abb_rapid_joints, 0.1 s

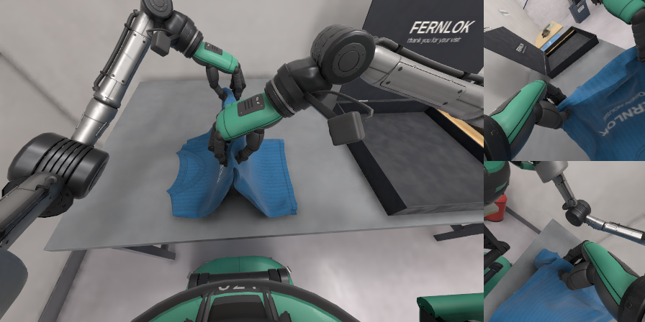R joints 87 51 -69 131 102 -61 -14, 333 1 200, 0 12 -99, -1 99 12, 4, tips 15 41 122, 20 60 125, 4 60 124, -12 57 122, -28 57 110. L joints 70 18 -37 80 83 -91 -42, 544 10 197, -1 -12 -99, -2 99 -12, 5, tips 16 -40 123, 21 -61 126, 4 -60 125, -13 -55 122, -27 -56 109. Torso joints 221. Base. Camera 145 -4 460, 58 -3 -81, -5 -100 1
T_ROB_R: MoveAbsJ [86.7,51.4,-69.3,130.6,101.8,-60.5,-14.2], vmax, fine, tool0;
T_ROB_R: g_MoveTo 4.0;
T_ROB_R: Set_thumb [15.2,41.2,122.3];
T_ROB_R: Set_index [19.9,60.2,125.3];
T_ROB_R: Set_middle [4.4,60.1,124.4];
T_ROB_R: Set_ring [-12.5,56.9,122.3];
T_ROB_R: Set_little [-28.0,57.3,109.5];
T_ROB_L: MoveAbsJ [70.3,17.7,-37.0,80.1,82.6,-91.4,-41.6], vmax, fine, tool0;
T_ROB_L: g_MoveTo 5.1;
T_ROB_L: Set_thumb [15.9,-40.1,122.9];
T_ROB_L: Set_index [21.1,-60.8,125.5];
T_ROB_L: Set_middle [3.6,-59.6,124.7];
T_ROB_L: Set_ring [-12.6,-54.7,121.8];
T_ROB_L: Set_little [-27.4,-56.4,109.0];
Set_torso [220.6];
Set_base [0.0,0.0,0.0];

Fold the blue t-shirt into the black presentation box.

T_ROB_R: MoveAbsJ [89.7,51.4,-67.5,129.6,106.0,-61.1,-14.3], vmax, fine, tool0;
T_ROB_R: g_MoveTo 0.0;
T_ROB_R: Set_thumb [18.3,62.4,112.2];
T_ROB_R: Set_index [19.7,44.0,119.3];
T_ROB_R: Set_middle [4.7,54.9,122.1];
T_ROB_R: Set_ring [-12.3,55.3,121.8];
T_ROB_R: Set_little [-27.8,57.7,109.5];
T_ROB_L: MoveAbsJ [72.8,17.0,-35.5,78.8,84.1,-92.8,-40.6], vmax, fine, tool0;
T_ROB_L: g_MoveTo 0.0;
T_ROB_L: Set_thumb [18.2,-63.8,111.9];
T_ROB_L: Set_index [19.7,-44.6,119.5];
T_ROB_L: Set_middle [4.5,-53.4,122.1];
T_ROB_L: Set_ring [-12.6,-55.1,121.7];
T_ROB_L: Set_little [-27.0,-57.1,109.0];
